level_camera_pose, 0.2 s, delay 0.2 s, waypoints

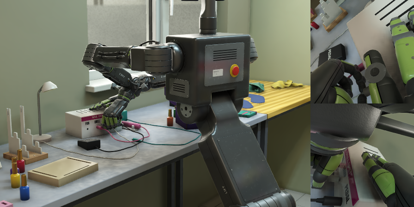R -196 517 2193, -24 94 -25, -92 -30 -25, 31, tips 55 104 75, 27 145 95, 4 154 102, -18 146 97, -40 123 85. L -189 546 2097, 3 100 7, 73 -7 68, 0, tips 17 -38 106, 23 -53 108, 6 -45 63, -10 -43 56, -22 -41 51. Base. Camera 573, 0 20 98, 100 0 0
R451629798476594475408470475031t500500500i500500500m500500500r500500500l500500500 L453637774503600507573493568000t500500500i500500500m500500500r500500500l500500500 B500500500

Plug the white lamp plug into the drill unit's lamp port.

R454636796488596474406480472016i500501499m504488511r508472521l499495504 L451636776503600508574492567000t502491495i498509495r499500500
